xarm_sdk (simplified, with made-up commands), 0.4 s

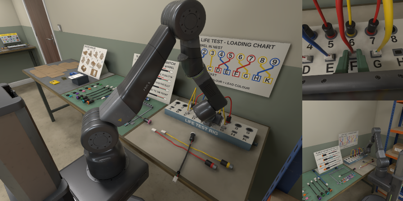R 589 -223 68, 73 -3 -68, -2 -100 3, 16. Base. Camera -144 -414 605, 65 56 -51, 65 -76 -2
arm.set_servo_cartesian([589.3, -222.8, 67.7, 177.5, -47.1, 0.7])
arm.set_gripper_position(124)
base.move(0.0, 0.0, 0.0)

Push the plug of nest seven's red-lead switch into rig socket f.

arm.set_servo_cartesian([588.9, -222.0, 61.1, 177.8, -46.4, 0.4])
arm.set_gripper_position(1)
base.move(0.1, 0.0, 0.0)
